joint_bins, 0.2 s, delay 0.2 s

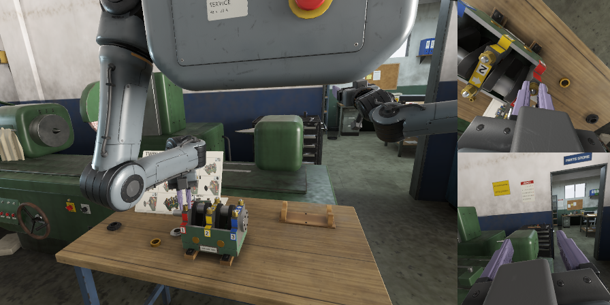R joints 20 54 -64 125 55 -19 23, 535 -207 1333, 97 16 19, 14 -98 10, 80. L joints -20 10 -6 113 71 -97 145, 273 328 974, -1 1 -100, -45 89 1, 16. Torso joints 677. Base. Camera -401 -48 1370, 92 28 -28, 28 -96 -5

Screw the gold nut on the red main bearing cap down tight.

128 128 128 128 128 128 128 217 124 121 135 131 107 133 79 1 128 128 128 128
